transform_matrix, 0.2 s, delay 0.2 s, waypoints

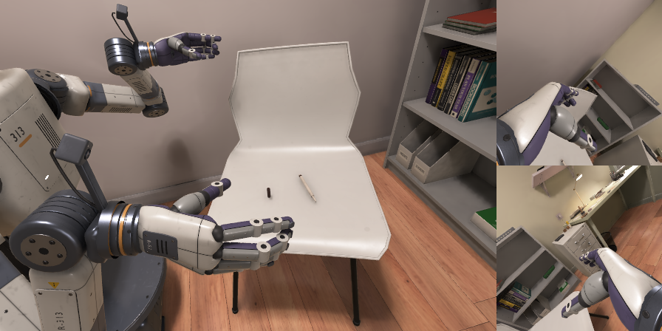R 522 -314 773, 83 49 -28, 51 -86 1, 96, tips 15 -12 123, 21 106 124, 4 106 125, -13 107 122, -28 104 102. L 525 180 857, 84 -52 -16, -53 -85 -5, 91, tips 15 12 123, 19 -105 124, 4 -83 122, -13 -90 122, -28 -97 106. Camera 499 -555 1029, 9 78 -62, 97 -21 -12
right matrix: 0.240 0.507 0.828 0.522 0.147 -0.862 0.485 -0.314 0.960 0.005 -0.281 0.773; gripper: 0.096; thumb: 0.015 -0.012 0.123; index: 0.021 0.106 0.124; middle: 0.004 0.106 0.125; ring: -0.013 0.107 0.122; little: -0.028 0.104 0.102
left matrix: 0.109 -0.529 0.841 0.525 -0.126 -0.847 -0.516 0.180 0.986 -0.049 -0.159 0.857; gripper: 0.091; thumb: 0.015 0.012 0.123; index: 0.019 -0.105 0.124; middle: 0.004 -0.083 0.122; ring: -0.013 -0.090 0.122; little: -0.028 -0.097 0.106

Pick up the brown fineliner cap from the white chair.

left gripper: 0.072; index: 0.016 -0.106 0.124; middle: 0.006 -0.043 0.078; ring: -0.010 -0.040 0.070; little: -0.022 -0.038 0.062
